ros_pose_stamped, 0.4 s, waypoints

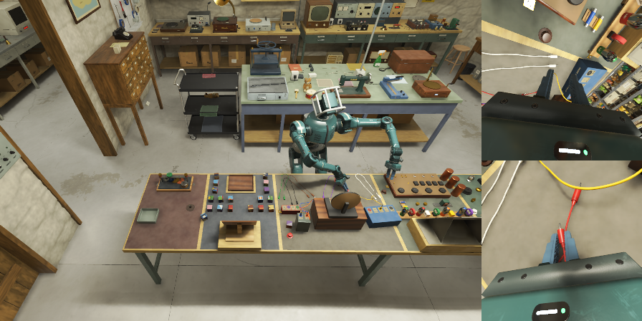R 467 99 816, 51 40 -76, 62 -78 0, 13. L 556 372 983, 40 -18 -90, 91 0 41, 31. Base. Camera 1551 -1059 2500, -69 16 -71, 25 97 -2
right_pose: {position: {x: 0.4669, y: 0.0988, z: 0.8156}, orientation: {x: -0.886, y: -0.310, z: -0.325, w: 0.114}}
right_gripper: {position: 0.0126}
left_pose: {position: {x: 0.5557, y: 0.3721, z: 0.9832}, orientation: {x: 0.701, y: 0.677, z: 0.084, w: 0.208}}
left_gripper: {position: 0.0315}
base: {forward: 0.0000, left: 0.0000, turn_left: 0.000}

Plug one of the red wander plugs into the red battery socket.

right_pose: {position: {x: 0.4681, y: 0.0977, z: 0.8116}, orientation: {x: -0.887, y: -0.309, z: -0.323, w: 0.111}}
right_gripper: {position: 0.0000}
left_pose: {position: {x: 0.5565, y: 0.3722, z: 0.9829}, orientation: {x: 0.701, y: 0.677, z: 0.084, w: 0.207}}
base: {forward: 0.0002, left: -0.0002, turn_left: 0.000}
